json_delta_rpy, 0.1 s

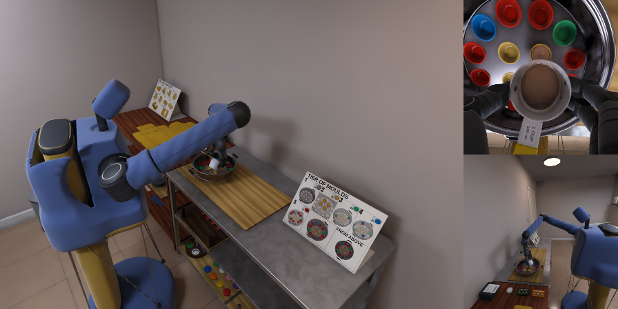R 664 145 102, -13 -3 -99, 23 -97 0, 71, tips 0 -49 177, 15 45 178, -15 43 178. Base. Camera 60 -1252 1093, 39 76 -52, 90 -44 2

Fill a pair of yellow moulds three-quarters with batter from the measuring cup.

{"arm": {"position": {"x": -1.5, "y": 8.1, "z": -0.3}, "rotation": {"roll": 0.1, "pitch": -0.2, "yaw": 0.0}, "grip": 0.37}}
